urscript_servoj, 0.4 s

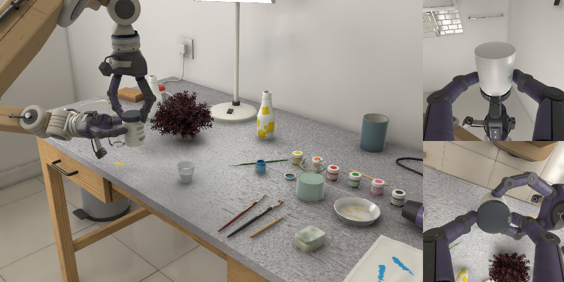R joints 134 -3 -128 65 -72 52 45, 466 -131 216, 0 0 -100, -30 95 0, 41, tips 0 -29 146, 0 28 146. L joints 51 14 -68 84 -5 16 -42, 462 -125 185, 24 -95 19, 97 25 1, 40, tips 0 32 146, 0 -25 144. Torso joints 377. Camera -81 -949 589, 63 65 -42, 71 -70 -1
servoj([2.3318, -0.0480, -2.2313, 1.1431, -1.2622, 0.9034, 0.7918]) # right
rq_move(173) # right
set_thumb([0.000, -0.029, 0.146]) # right
set_index([0.000, 0.028, 0.146]) # right
servoj([0.8876, 0.2409, -1.1793, 1.4654, -0.0792, 0.2872, -0.7249]) # left
rq_move(174) # left
set_thumb([0.000, 0.032, 0.146]) # left
set_index([0.000, -0.025, 0.144]) # left
set_torso([0.377])

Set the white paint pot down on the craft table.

servoj([2.3299, -0.0530, -2.2297, 1.1364, -1.2690, 0.9043, 0.8087]) # right
rq_move(203) # right
set_thumb([0.000, -0.002, 0.136]) # right
set_index([0.000, -0.010, 0.130]) # right
servoj([0.8748, 0.2430, -1.1776, 1.4846, -0.0641, 0.2578, -0.7353]) # left
rq_move(203) # left
set_thumb([0.000, 0.028, 0.146]) # left
set_index([0.000, -0.021, 0.143]) # left
